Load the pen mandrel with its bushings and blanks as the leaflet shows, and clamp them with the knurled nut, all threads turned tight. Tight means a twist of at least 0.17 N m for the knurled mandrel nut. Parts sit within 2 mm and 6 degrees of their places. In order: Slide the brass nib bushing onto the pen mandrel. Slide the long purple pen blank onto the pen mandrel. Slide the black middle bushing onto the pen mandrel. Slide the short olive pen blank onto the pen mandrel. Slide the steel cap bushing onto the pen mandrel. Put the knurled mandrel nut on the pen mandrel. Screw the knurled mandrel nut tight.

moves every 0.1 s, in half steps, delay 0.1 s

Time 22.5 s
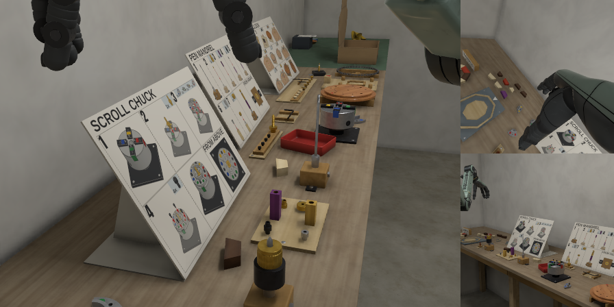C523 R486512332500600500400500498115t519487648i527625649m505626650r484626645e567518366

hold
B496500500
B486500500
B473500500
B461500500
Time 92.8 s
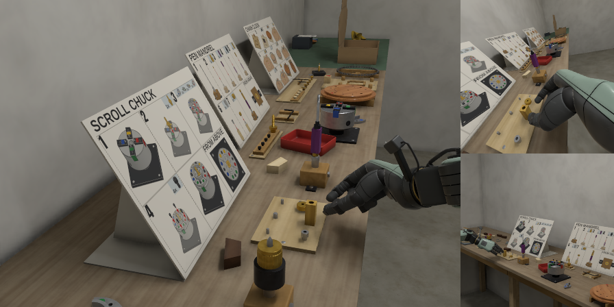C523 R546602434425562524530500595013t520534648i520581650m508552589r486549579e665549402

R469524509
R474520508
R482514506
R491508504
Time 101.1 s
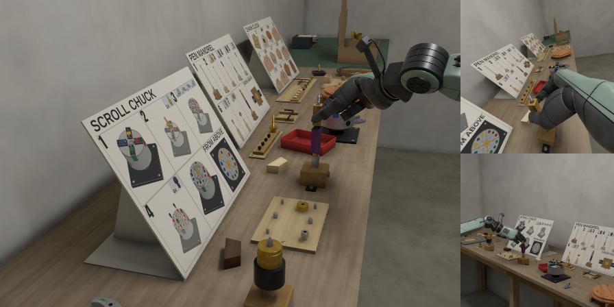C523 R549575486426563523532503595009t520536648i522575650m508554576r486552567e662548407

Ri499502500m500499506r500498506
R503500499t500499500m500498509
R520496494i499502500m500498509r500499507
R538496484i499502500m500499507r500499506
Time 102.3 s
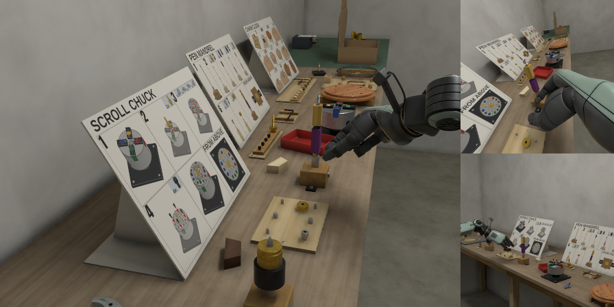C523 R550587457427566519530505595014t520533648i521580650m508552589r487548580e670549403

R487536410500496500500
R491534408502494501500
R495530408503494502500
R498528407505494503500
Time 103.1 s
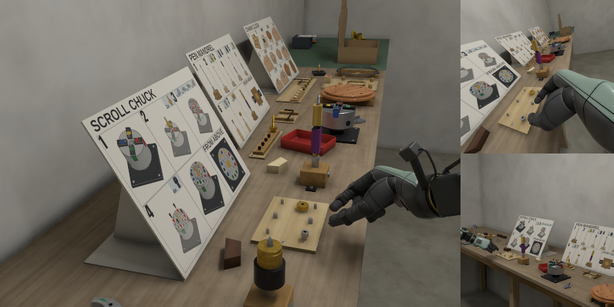C523 R546601421424562519524499597014t520533648i521580650m508553589r487548580e666549401

R483514501
hold
hold
hold
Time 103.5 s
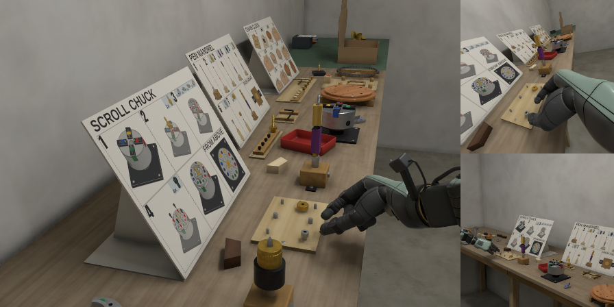C523 R543603421423561519524500597014t520533648i521580650m508553589r487548580e662548400

hold
R485512502
R474522505
R470524507
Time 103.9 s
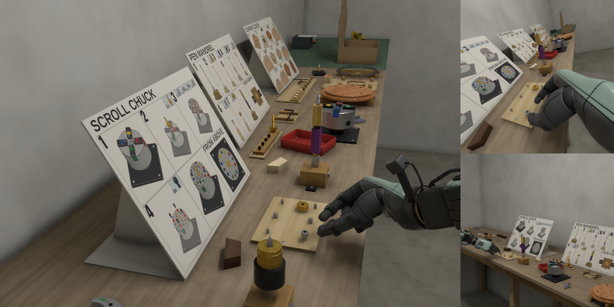C523 R541605421423561518524500597014t520533648i521580650m508553589r487548580e661548400

R470522507
R475520506
R482514503
R492508502
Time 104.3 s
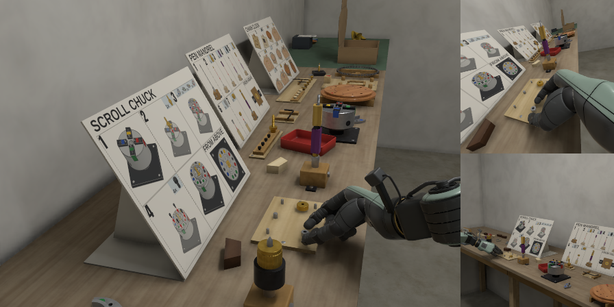C523 R535610422423561519524500597014t520533648i521580650m508553589r487548580e653547399

hold
R500500500
hold
Rt500501500i500497499
Rt500504500i500494499
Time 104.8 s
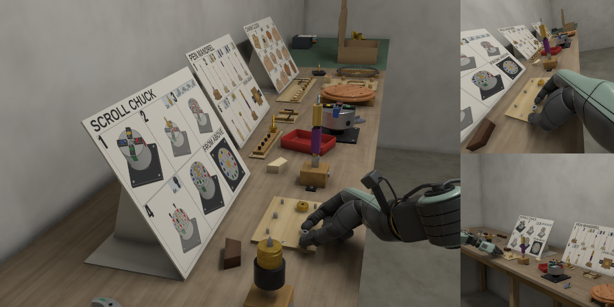C523 R534610423423561518524500597014t520533648i521580650m508553589r487548580e651547398

Ri500494500
Rt500504500
Rt500503500i501496500
Rt500503500i501495500
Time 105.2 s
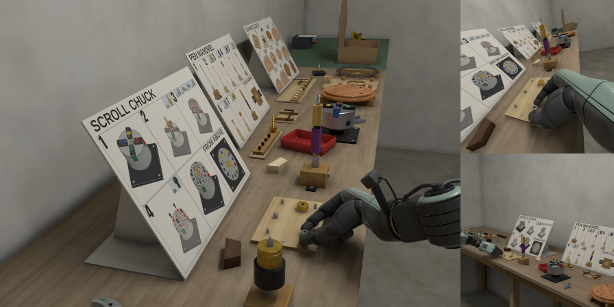C523 R534610423423561518524500597007t520537648i521574650m508553589r487548580e651547398

Rt500503500i501495500
Rt500504500i500495500
Rt500504500i499500500
Rt500501500i500497499
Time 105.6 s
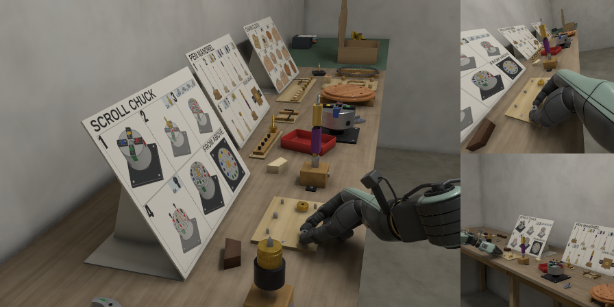C523 R534610423423561518524500597002t520540649i522570651m507553589r487548580e651547398

Rt500504499i501493498m500500498r500500498
Rm501500496r500500496
Rt500505498i501492498
Rm500500496r500500496
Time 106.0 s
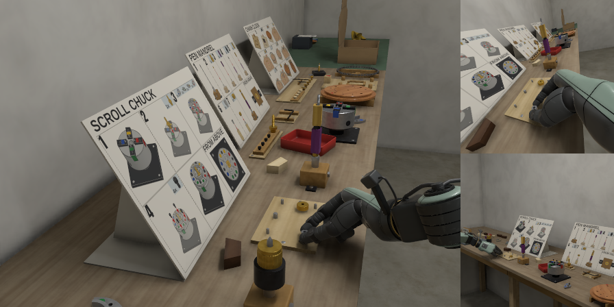C523 R534610423423561518524500597001t520541649i522569650m508553587r487549577e651547398

Rt500506498m500500496r500500497
Rm500500496r500500497
Rm500500496r500501497
R500494500
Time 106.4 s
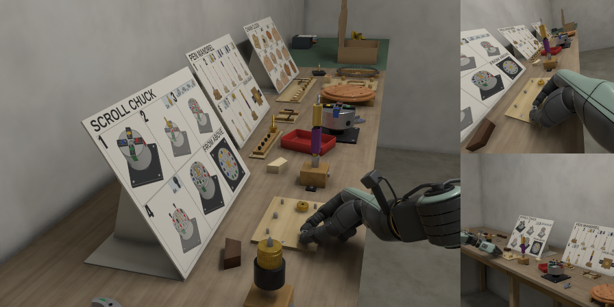C523 R534610423423561518524500597001t520541648i522569650m508553582r487549573e651547398

R500474500
R502452504m500500498r500501499
R505430519
R509416536500502500500
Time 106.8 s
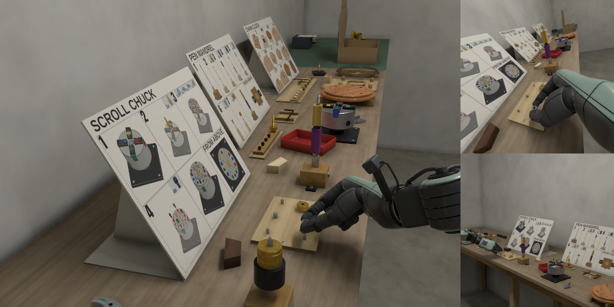C523 R534603423423562518524500597001t519541648i522568650m508553579r486550571e654547399

R513410548500504500500
R513412555502504501500
R512418564502504501500
R516422570502504501500
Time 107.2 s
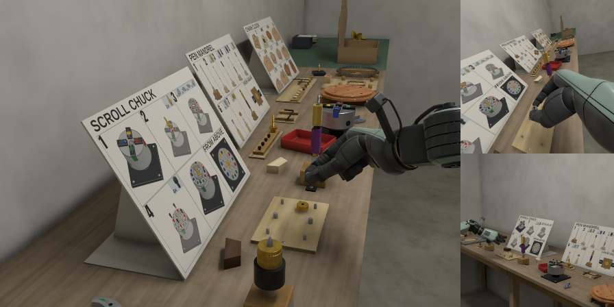C523 R537583434424562520525500597001t519541648i522568650m508553579r486550571e660548401

R519430577502504501500
R520438582500504500500
R521442588500506500500
R522448591
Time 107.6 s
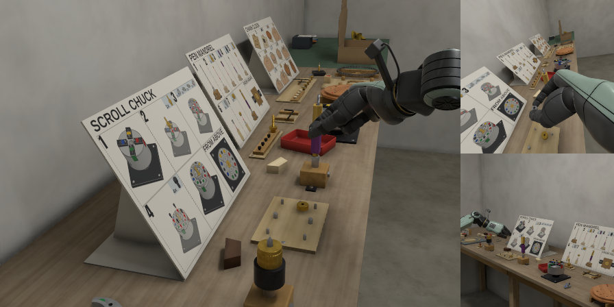C523 R541568452425562521528501596001t519541648i522568650m508553579r486550571e663548403

R521454592502504501500
R523458593502504501500
R522470591502504501500
R521482585502504501500
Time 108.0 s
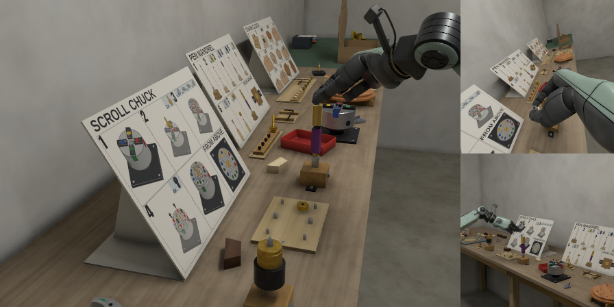C523 R546558473425562523530501595001t519541648i522568650m508553579r486550571e662548405

R518494567502504501500
R512502545
R505504522
hold
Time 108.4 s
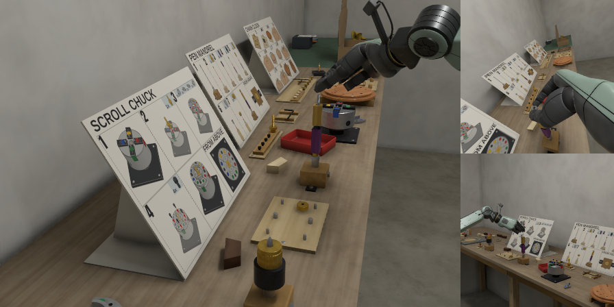C523 R550557486425561524531500595001t519541648i522568650m508553579r486550571e661548407

R500500500500502500500
hold
R500502500
R498504499
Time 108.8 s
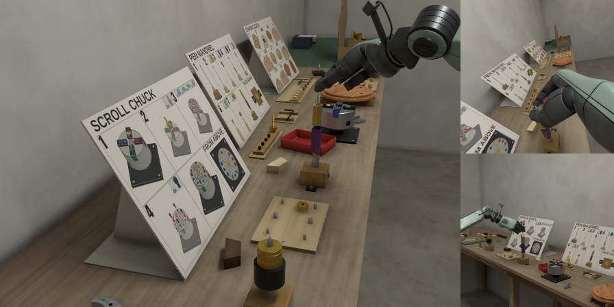C523 R550557486425561525532500595001t519541648i522568650m508553579r486550571e661548407

R498508499
R498508499
R500510500
R500510500
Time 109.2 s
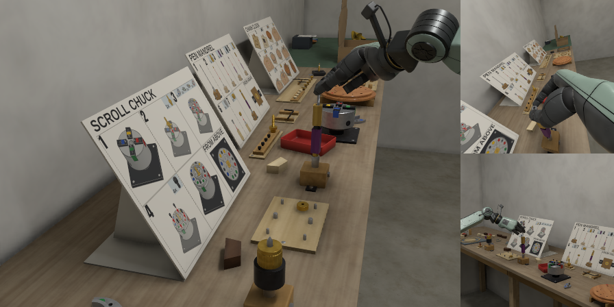C523 R549559486425561525532500595001t519541648i522568650m508553579r486550571e661548407

R500510500
hold
hold
hold
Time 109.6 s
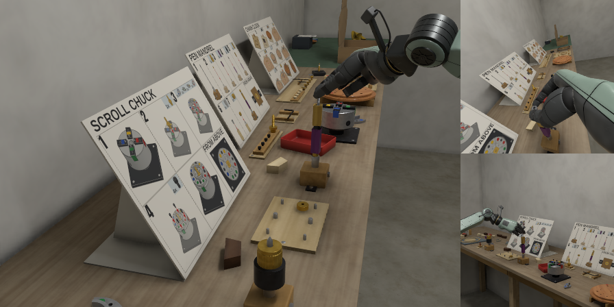C523 R549561486425561525532500595001t519541648i522568650m508553579r486550571e661548407

R500516500
R500530500
R500528500
R500520500
